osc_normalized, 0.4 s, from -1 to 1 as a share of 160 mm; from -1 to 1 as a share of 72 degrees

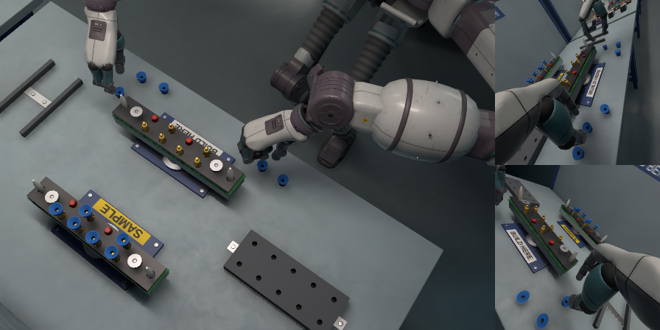R 716 -247 96, 0 -1 -100, 89 45 0, 21, tips 21 29 153, 22 87 154, 9 54 92. L 648 142 70, 2 1 -100, -73 68 0, 21, tips 21 -29 153, 23 -87 155, 9 -54 92. Base. Camera 1088 428 1058, -36 -27 -89, -63 78 2

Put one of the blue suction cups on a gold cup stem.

[-0.030, -0.091, -0.117, -0.001, 0.001, 0.127, 0.65, 0.000, 0.000, 0.000, 0.000, 0.000, 0.000, 0.000, 0.000, 0.000, 0.000, 0.000, 0.000, 0.000, 0.000, 0.000, 0.64, 0.000, 0.000, 0.000, 0.000, 0.000, 0.000, 0.000, 0.000, 0.000, 0.000, 0.000, 0.000]
